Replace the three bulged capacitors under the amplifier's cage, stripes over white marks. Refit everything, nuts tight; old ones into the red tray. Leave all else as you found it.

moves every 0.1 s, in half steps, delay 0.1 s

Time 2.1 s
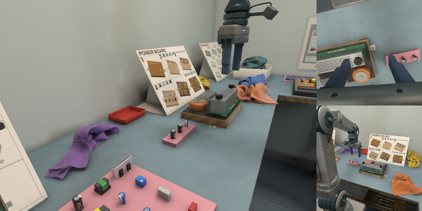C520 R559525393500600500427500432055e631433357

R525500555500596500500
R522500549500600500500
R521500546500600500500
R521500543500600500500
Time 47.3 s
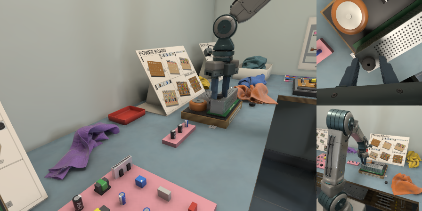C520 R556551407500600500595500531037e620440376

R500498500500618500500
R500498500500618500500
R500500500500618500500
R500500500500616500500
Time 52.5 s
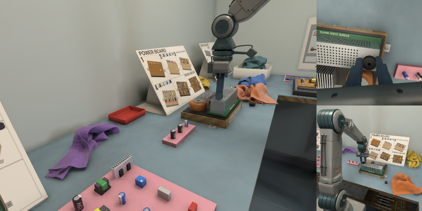C520 R556550407500600500471500404023e615440367

R502500501502384501500
R500500500500382500500
R500500500500382500500
R500500500502382501500
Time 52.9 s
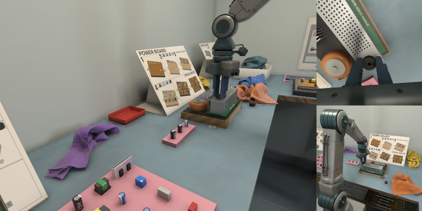C520 R556550407500600500554500416023e617440370

R502500501502382501500
R502500501502382501500
R502500501502382501500
R502500501502382501500e506500509
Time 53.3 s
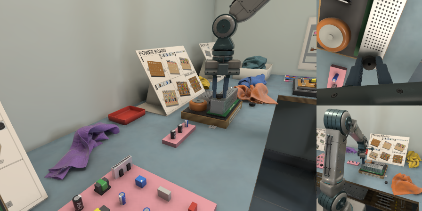C520 R556550407500600500599500487023e619440374

R502500501502382501500
R502500501502384501500
R502500501500384500500
R502500501500404500500
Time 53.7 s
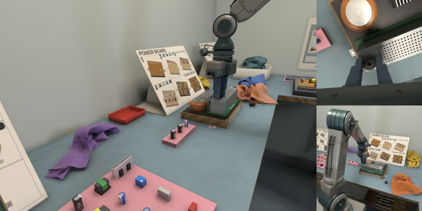C520 R556550407500600500574500567023e620440377

R502500501500448500500
hold
hold
R502500501500502500515
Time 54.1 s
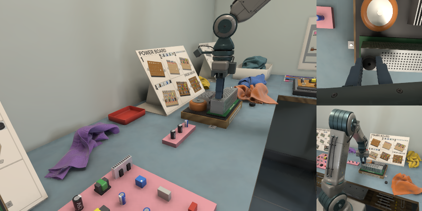C520 R556550407500600500547500588023e622440379

R502500501500502500514
hold
hold
R498500499500506500500
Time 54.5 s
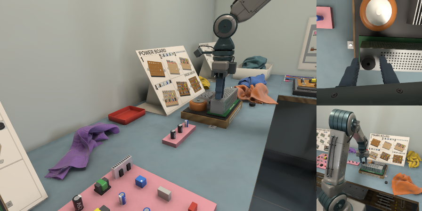C520 R556551407500600500548500588037e622440379

R500500500500544500500
R500500500500588500500
R500498500500612500500
R500500500500618500500
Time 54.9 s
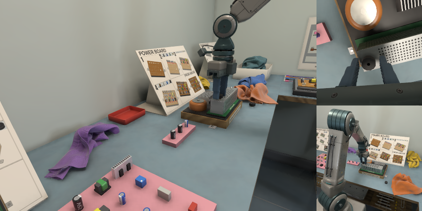C520 R556551407500600500580500560037e621440377

R500500500500618500500
R500500500500616500500
R500500500500618500500
R500500500500618500500
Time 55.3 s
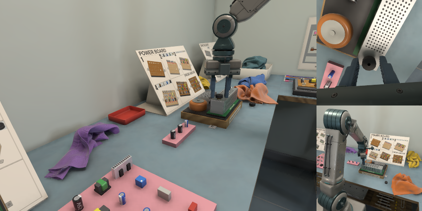C520 R556550407500600500598500478037e619440374

R500500500500618500500
R500498500500616500500
R500498500500616500500
R500500500500618500500
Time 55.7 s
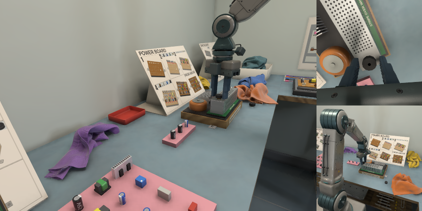C520 R556550407500600500546500411037e617439370

R500500500499618502500
R500500500499618502500
R500500500498618499500
R500500500498618499500
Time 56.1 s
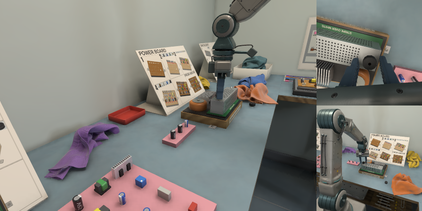C520 R556550407500600500461500408037e615439367

R500500500500616500500
R500500500500616500500
R500500500500618500500
R500500500500618500500
